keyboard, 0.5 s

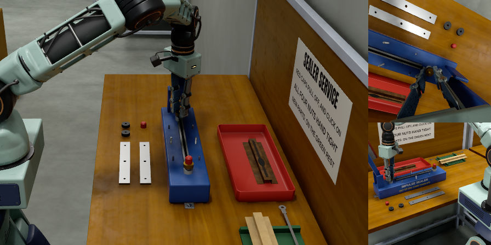R 17 708 1410, 0 100 6, -66 -4 75, 23. Base. Camera 806, 2 47 88, 100 -4 0

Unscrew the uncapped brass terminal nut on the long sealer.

> r1 s1 e45 j2 z10
